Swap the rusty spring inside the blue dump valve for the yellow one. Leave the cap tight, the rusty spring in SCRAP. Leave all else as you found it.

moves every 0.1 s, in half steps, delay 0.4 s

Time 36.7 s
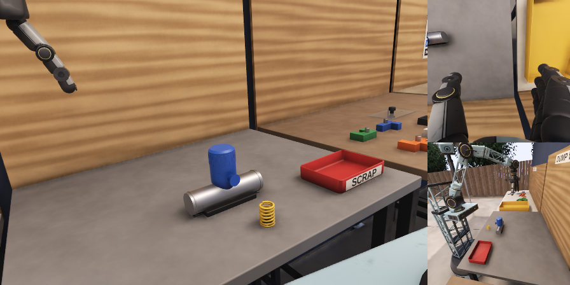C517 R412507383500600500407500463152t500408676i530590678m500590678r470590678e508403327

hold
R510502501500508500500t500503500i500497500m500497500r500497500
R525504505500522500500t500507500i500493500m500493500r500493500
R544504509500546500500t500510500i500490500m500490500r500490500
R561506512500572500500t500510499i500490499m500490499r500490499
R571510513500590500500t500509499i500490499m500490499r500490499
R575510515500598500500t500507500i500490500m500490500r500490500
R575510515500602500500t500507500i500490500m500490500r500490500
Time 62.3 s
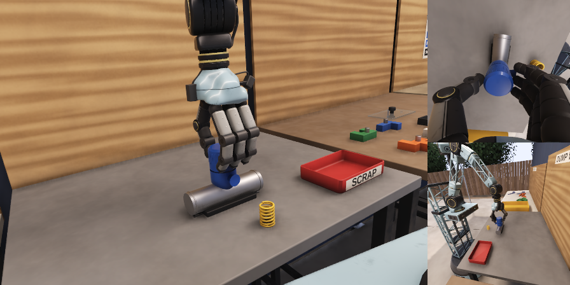C517 R502551401500600500558500418056t500459676i530538678m500538678r470538678e519397323

R500500500500442500500t500507498i500500499m500495499r500499499
R501500502500418500500t500520496i500495497m500489498r500497498
R499498503500406500500t500530491i500489494m500483496r500492496
R500498500500404500500t500531490i500485494m500481495r500490496
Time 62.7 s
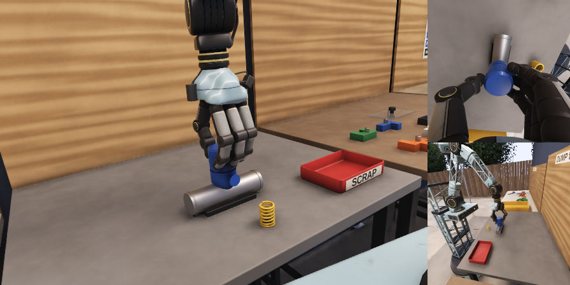C517 R502551401500600500561500421055t500459676i530524678m500537679r470525678e520397323

R501498502502404499500t500531489i500484494m500479495r500489496
R501498502501404502500t500530490m500478495
R501498502500404500500e533498510
R501498502500404500500
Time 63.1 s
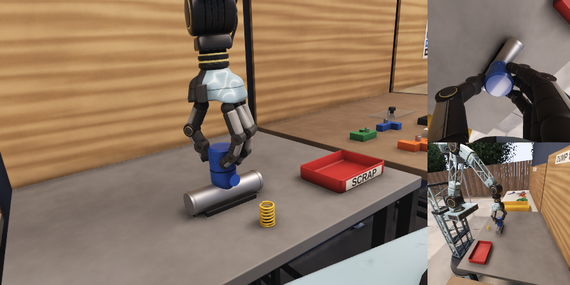C517 R502551401500600500593500462050t500463676i530522678m500537678r470520677e523397324

R499498503500406500500
R499498503501406502500
R499498503501404502500
R498498504500404500500
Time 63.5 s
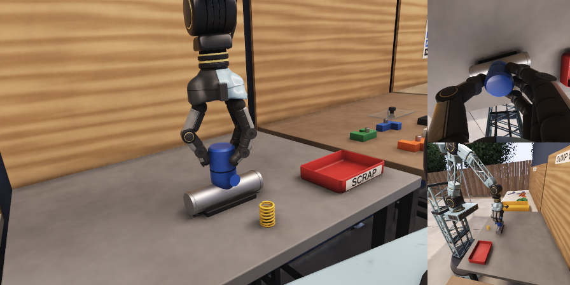C517 R502551400500600500595500531049t500464675i530522677m500537678r470519676e528397326

R498498504500404500500
R498498504500404500500
R497498502500404500500
R495498503500404500500
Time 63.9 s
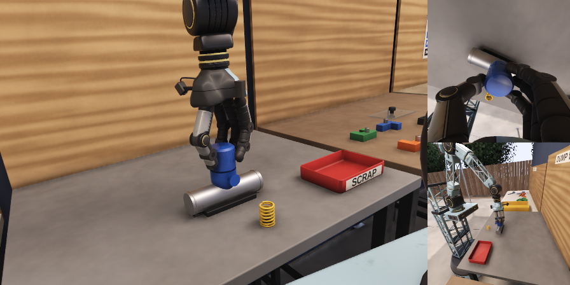C517 R502551400500600500553500585049t500464675i530522677m500537678r470519676e534397328

R495498503500404500500
R494498502500404500500e532504515
R496498501500406500500
R496498501498406501500
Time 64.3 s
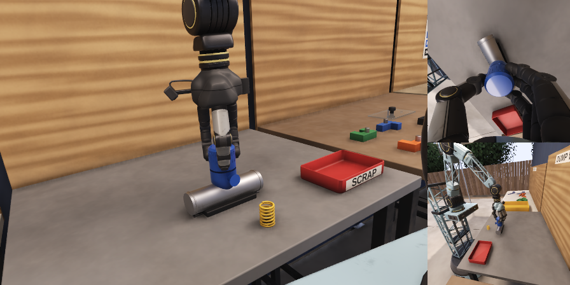C517 R502551401500600500486500599049t500464675i530522677m500537678r470518676e538397330

R494498499500404500500
R494498499500404500500i500486495m500478494r500491497
R494498499499404498500
R495498496499402498500
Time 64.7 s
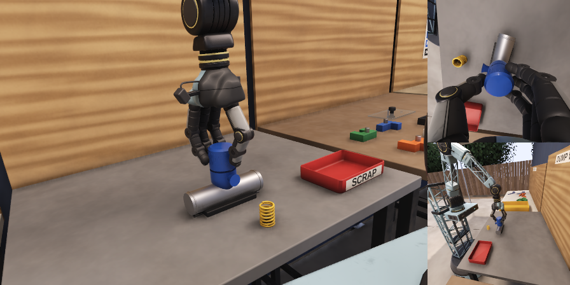C517 R502551401500600501426500567049t500464675i530522677m500536678r470518676e544398332

R495498496500400500500
R497498495500400500500e543512517
R498498497499400498500
R498498497499400498500
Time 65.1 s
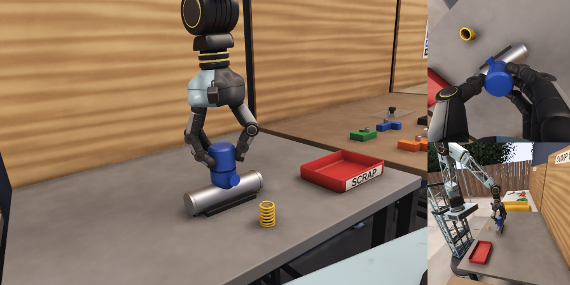C517 R502551401500600500400500503049t500463675i530522677m500536678r470518676e550399335

R499498496499400498500
R499498496500400500500
R499498496500400500500
R501498497499400498500
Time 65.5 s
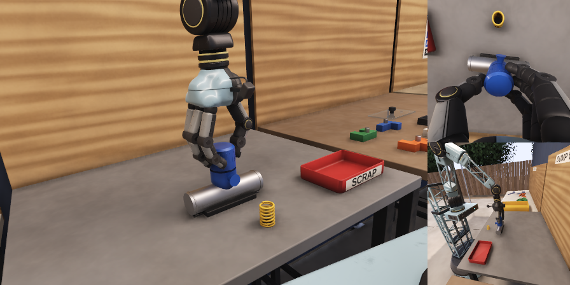C517 R501551401500600500423500436049t500463676i530521677m500536678r470518676e558401339

R502498496499398498500e554530527
R502498496500396500500
R503498498500398500500
R503498498502404499500
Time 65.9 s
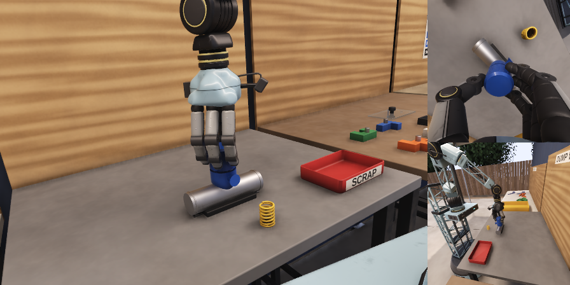C517 R501551401499600500486500401049t500463676i530521677m500536678r470518676e567405343

R502498499502436499500
R503498501500474500500
Rt500531489i500487496r500492497
hold
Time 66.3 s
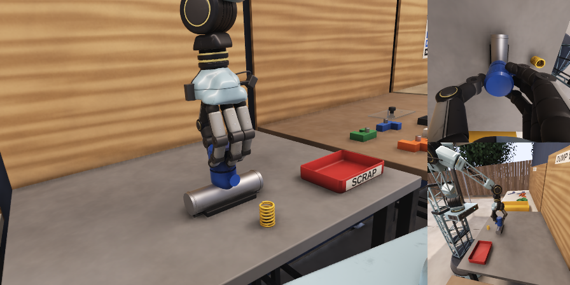C517 R501551400500600500557500418049t500463676i530521677m500536678r470518676e579412349

Rt500525492i500489497m500482496r500494498
Rt500510498i500496499m500493499r500497499e509506503
Rt500499500i500500499m500500501r500501500e517512508
R504500499m500501500e518516509
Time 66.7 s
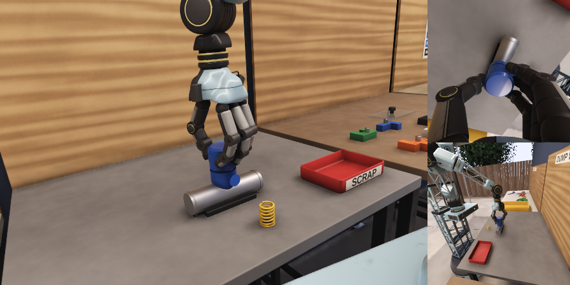C517 R501550400500600500578500438049t500463675i530522678m500536678r470518676e583415351

Ri500501500r500501500e517514508
R503500501500504500500t500500499i500501500m500501499r500501500
Rt500499500i500503500m500503500r500503500
R501500502500514500500t500495500i500509500m500506500r500510501
R500500500500530500500t500490500i500516500m500508500r500520501e475480488
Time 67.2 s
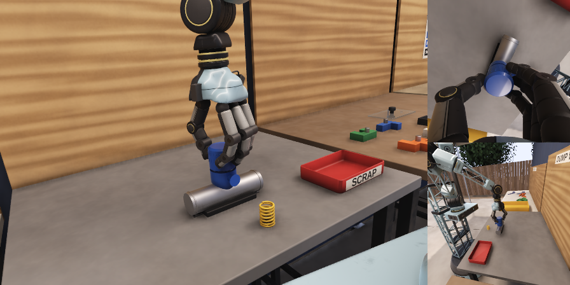C517 R501550400500600500578500438053t500461676i530523677m500538679r470519676e586417353

R499500498500558500500i500516501r500525501
R499500498500586500500t500495500m500503499r500517500
R500500500500600500500t500499500m500499500r500506500
R500500500500604500500t500502500m500498500
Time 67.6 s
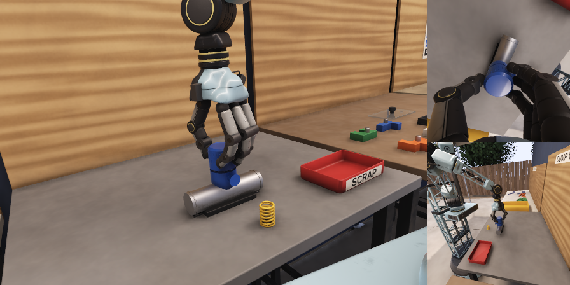C517 R501550400499600500576501435058t500459676i530526677m500540678r470523677e586418353

R497498499500604500500t500503500m500497500
R499498498500602500500t500503500r500499501
R500500500500602500500
R500500500501602502500
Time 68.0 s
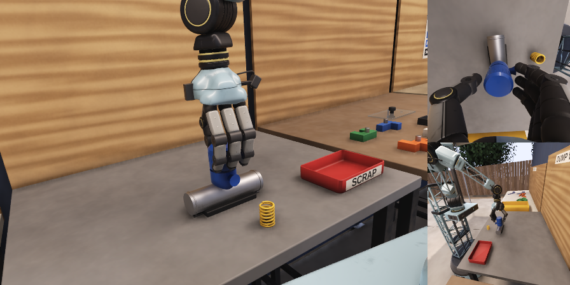C517 R502550401500600500530500405070t500452676i530541678m500546678r470545677e577410348

R498498501501600502500r500499500
R499498498500600500500
R500500500500598500500
R498500501500598500500
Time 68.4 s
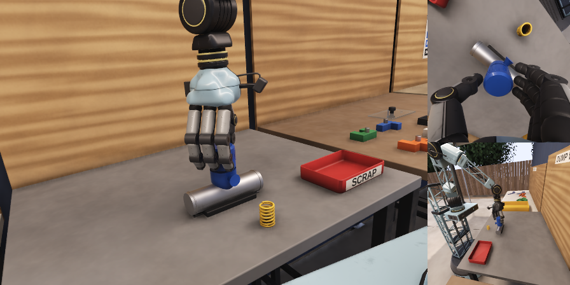C517 R501551400500600500456500410066t500454676i530542678m500543678r470543678e565404342

R500498500500598500500
R500500500500598500500
R500500500500596500500
R501500502501596502500
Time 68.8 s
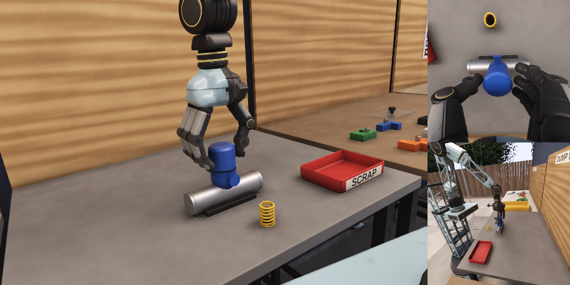C517 R501550401500600500407500463065t500454676i530542678m500543678r470543678e556400337

R501500502501598502500
R500498500500598500500
R500498500500598500500e479498490
R500500500500596500500
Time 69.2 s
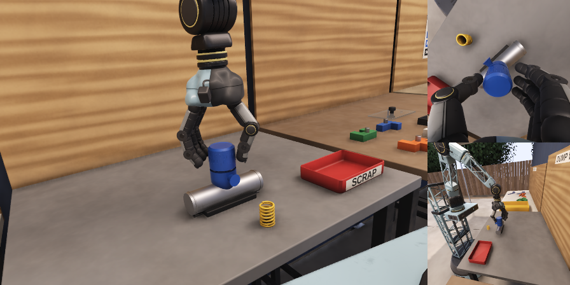C517 R501550401500600500403500525065t500454676i530542678m500543678r470543678e548399334

R502500499500594500500
R500500500500594500500
R500500500500594500500
R503500501500594500500
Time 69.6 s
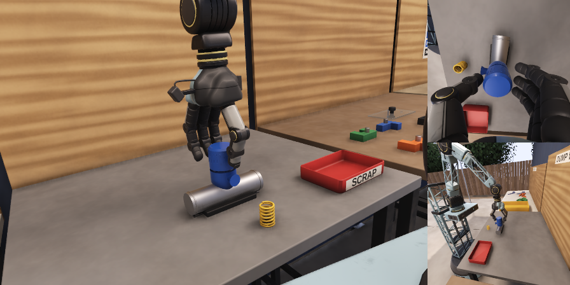C517 R501550401500600500451500587065t500454676i530542678m500543678r470543678e542397332

R502500499500594500500
R500498500500592500500
R500498500500592500500
R500500500500594500500
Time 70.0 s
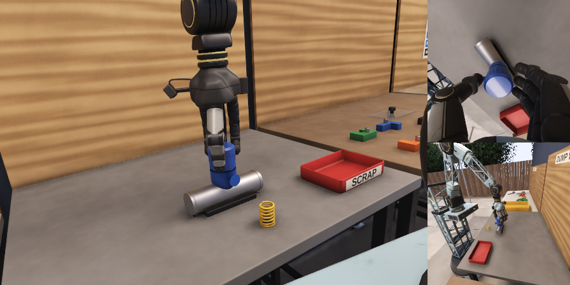C517 R501550401500600500518500598065t500454676i530542678m500543678r470543678e537397330

R501500497502594499500
R501500497502594499500
R499500498500594500500
R500500500500592500500
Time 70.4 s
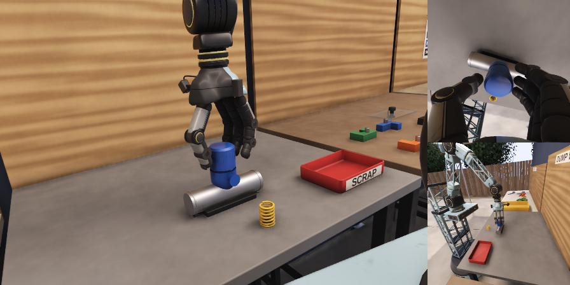C517 R502550401500600499576500565065t500454676i530542678m500543678r470543678e532397328

R500500500500592500500
R501500497500594500500
R502500499500594500500e484500494
R500500500500576500500
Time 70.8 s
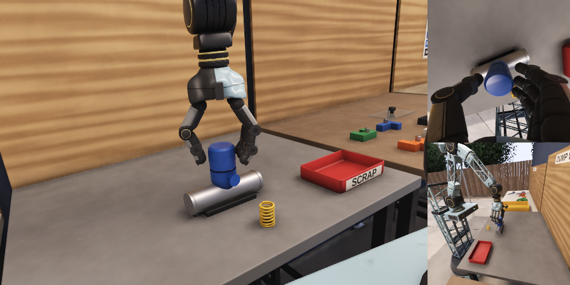C517 R502550401500600500600500502065t500454676i530542678m500543678r470543678e527397325

R500500500500540500500
hold
hold
hold
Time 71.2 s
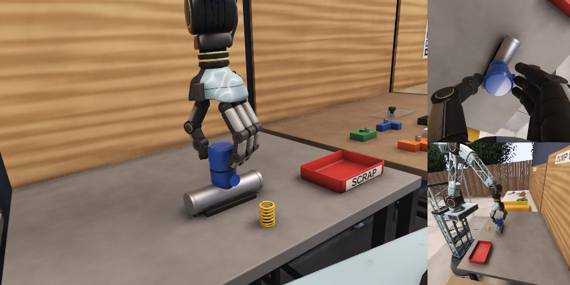C517 R502550400500600500579500438065t500454676i530542678m500543678r470543678e523397324

Rt500503500i500496500m500497500r500497500
Rt500507500i500493500m500493500r500493500
Rt500510500i500490500m500490500r500490500
Rt500511500i500489500m500489500r500489500
Rt500499500i500488500m500493500r500488500
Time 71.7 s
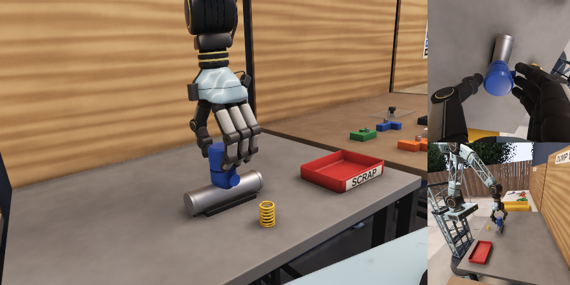C517 R502550400500600500566500425065t500454676i530542678m500543678r470543678e522397323

R500500500500496500500t500498500i500488500m500501500r500488500
R500500500500486500500i500488500r500488500
R501500502500470500500i500494500r500489500
R501500502500442500500t500512497i500495497m500492498r500497498
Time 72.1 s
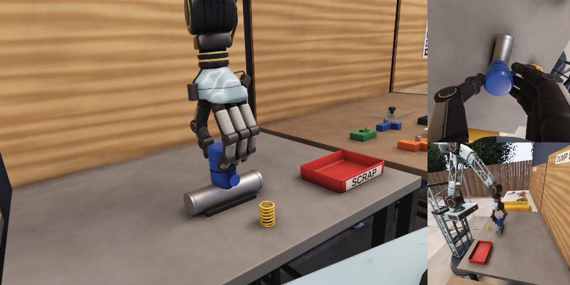C517 R502550401500600500567500425052t500461676i530532678m500537678r470534678e522397323

R498500501500420500500t500524494i500491495m500486497r500494496
R498500501500408500500t500532489i500485493m500481495r500490494
R500498500500406500500t500529490r500489495
R501498502501404502500t500529490i500483494m500479495r500488495
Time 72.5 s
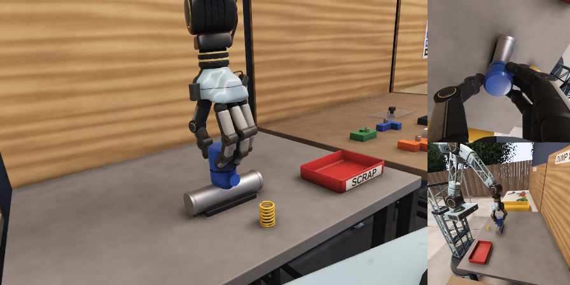C517 R502550401500600500574500433056t500458676i530522679m500538679r470520679e522397324

R501498502501404502500r500489496
R501498502500406500500
R499498503500406500500
R499498503500406500500
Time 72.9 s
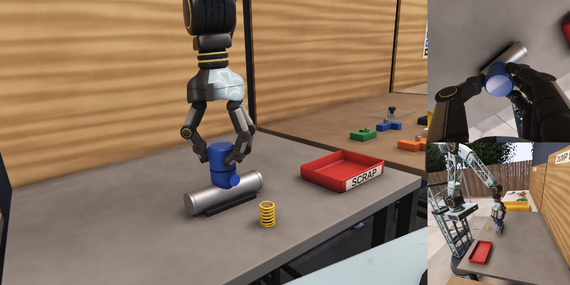C517 R502551401500600500599499489049t500463675i530522678m500536678r470518676e526397325

R499498503500406500500e531502511
R498498504500406500500
R498498504498406501500
R497498502498404501500
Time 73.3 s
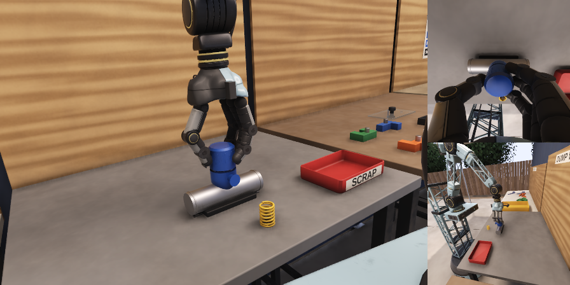C517 R502551401501600500583500556049t500463675i530521678m500536678r470518676e531397327

R497498502500404500500
R497498502500406500500
R494498502500406500500
R494498502498406501500
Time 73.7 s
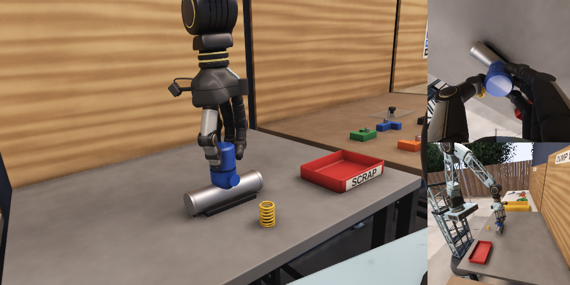C517 R502551401501600500529500596049t500463675i530521678m500536678r470518676e536397329

R496498501500404500500
R496498501500404500500e533506514
R494498499499402498500
R494498499499402498500
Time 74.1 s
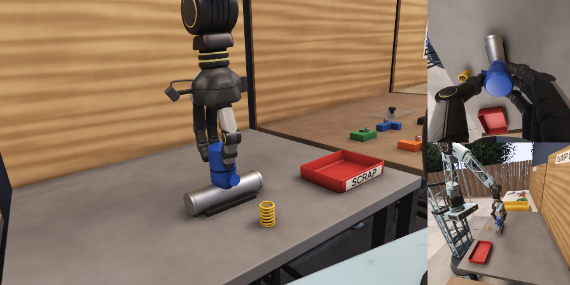C517 R502550401500600500461500592049t500463675i530521677m500536678r470518676e541397331

R496498498500402500500t500530490i500485495r500491497
R496498498500402500500
R496498498499400498500
R496498498499400498500
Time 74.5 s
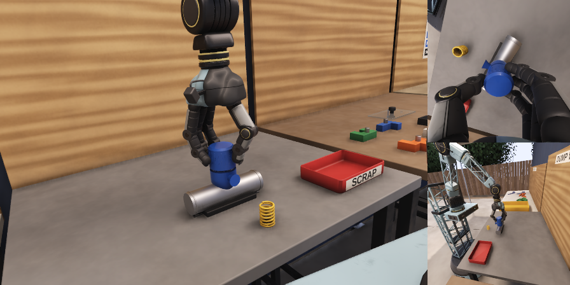C517 R502550401500600500411500545049t500463675i530521677m500536678r470518676e548398334

R498498497499400498500e542514520
R498498497499402498500
R498496497500402500500
R499496496500402500500
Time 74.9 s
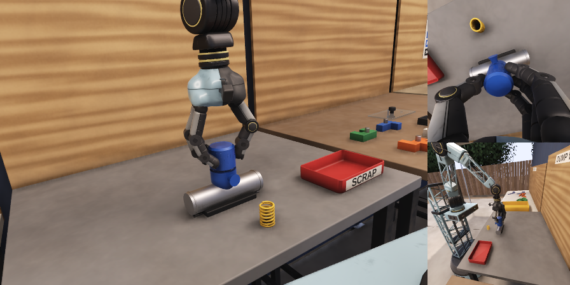C517 R502550401500600500403500475049t500463675i530521678m500536678r470517676e554400336

R501496497502400499500
R501494497501398497500
R501492497501396497500e555528526
R502492499500396500500e560532525
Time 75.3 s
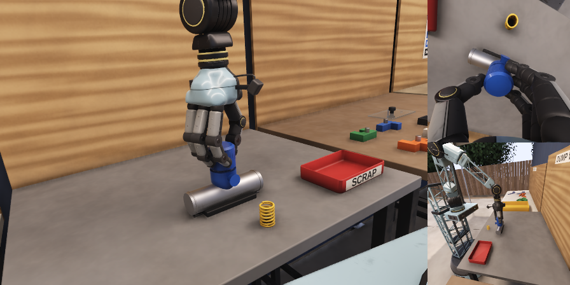C517 R501550401500600500444500417049t500463675i530521678m500536678r470517676e563403341

R502492499500416500500e548526518
R502492499500456500500
R500498500500488500500
hold
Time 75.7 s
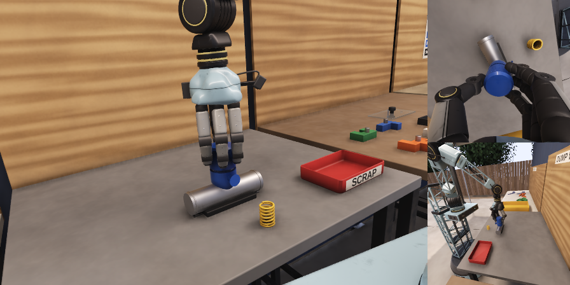C517 R501550400500600500515500401049t500463675i530521678m500536678r470517677e573408346

hold
R500486500
R500468500500500500500
R499452503
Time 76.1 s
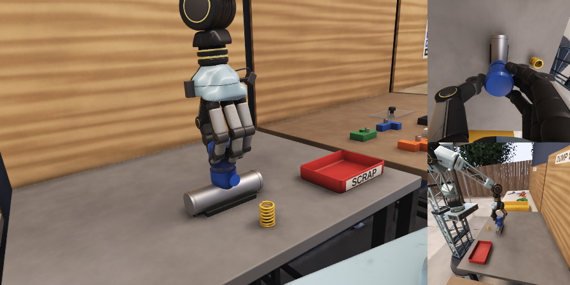C517 R501549400500600500552500414049t500463675i530521678m500536678r470518677e580412349

R493446512
R484454544
R471468576
R463486599
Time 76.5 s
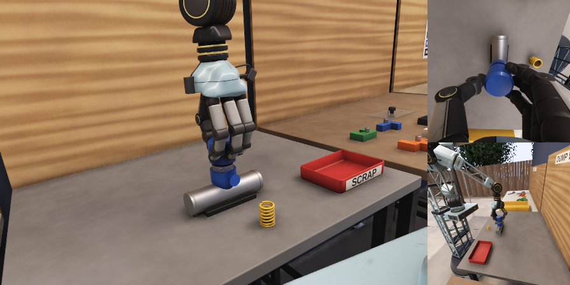C517 R501546401500600500551500414049t500463675i530521678m500536678r470518677e580411346

R459494604
R460498603m500478494r500492498
R464506598
R471528579
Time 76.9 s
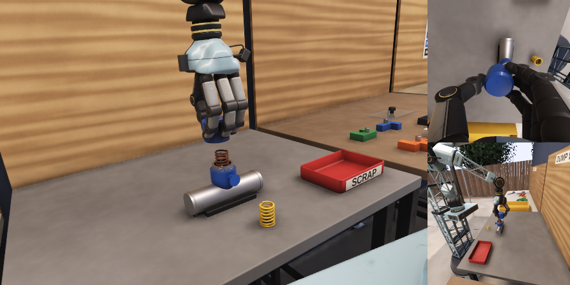C517 R498537409500600500551500414049t500463675i530521678m500536678r470518677e579412348

R478554558
R485584536503502501500
R491602523e489554548
R494608513
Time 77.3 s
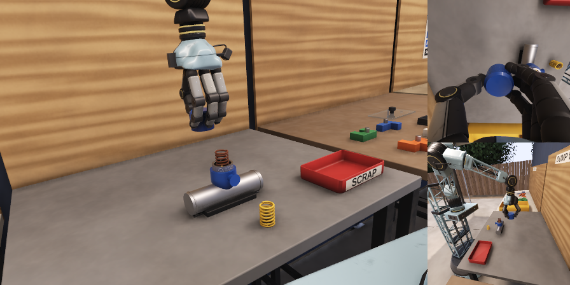C517 R490536431500600499551499414049t500463675i530521678m500536678r470518677e573423364

R499604506
R501582502
R500556500
R499534498
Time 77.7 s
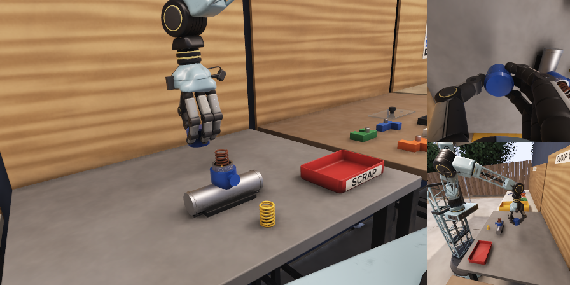C517 R486552440500600499551499414049t500463675i530521678m500536678r470518677e569434375

R501522497
hold
hold
R500500500
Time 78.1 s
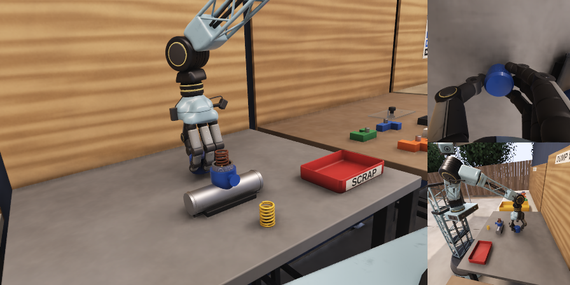C517 R486569441500600500551500414049t500463675i530521678m500536678r470518677e567442381

hold
Rt500523494i500489497m500483496r500494498
Rt500508498i500496499m500494499r500498499
Rt500499500i500501500m500501500r500501500
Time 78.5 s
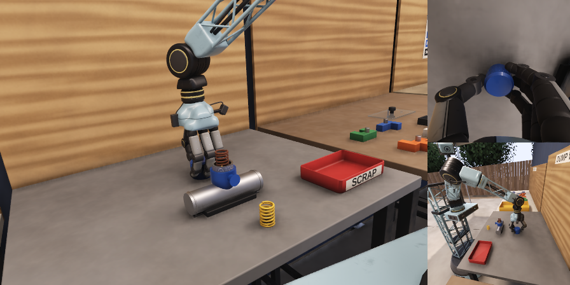C517 R486572441500600500551500414049t500463675i530521678m500536678r470518677e566443382

hold
Ri500501500m500501500r500501500
Rt500500499i500501500r500502500
R500498500t500498500i500503500m500503500r500504500
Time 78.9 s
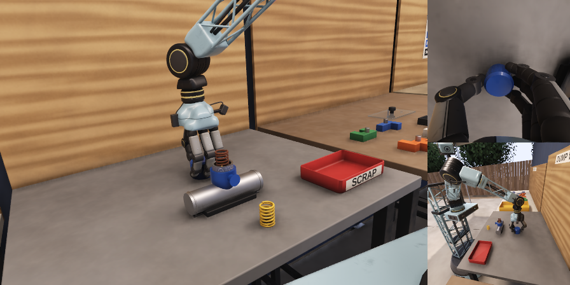C517 R486572441500600500551500414051t500462675i530522678m500537678r470518677e566443382

R500482500t500493500i500509500m500507500r500511501
R499460498t500488500i500518499m500510500r500520500
R501432497i500519500r500521501
R502414496t500495501i500513500m500504500e512462471
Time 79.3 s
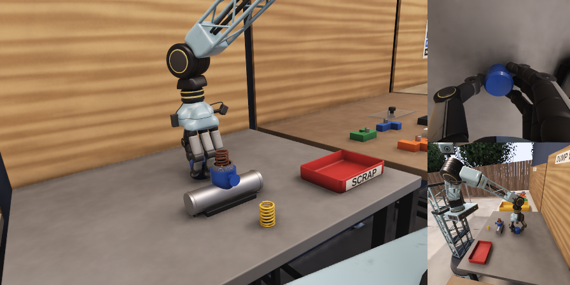C517 R486572441500600500551500414054t500460675i530523678m500538678r470519677e566443382

R504402492m500500499e516458466
R507402486500498500500t500502501m500498500
R512414471t500503500m500498500
R516432456t500503500m500498500
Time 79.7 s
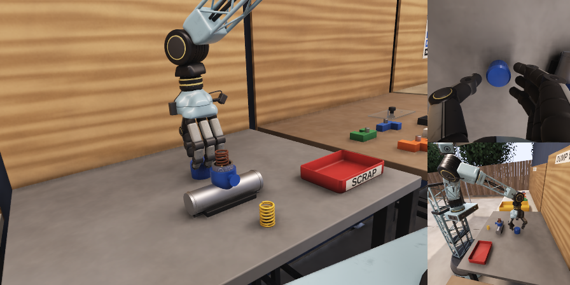C517 R486565440500600500551500414072t500451675i530538678m500547678r470537678e567439379

R526462435t500503500m500498500
R533486416497498499500
R537498404
R539500402e532456436
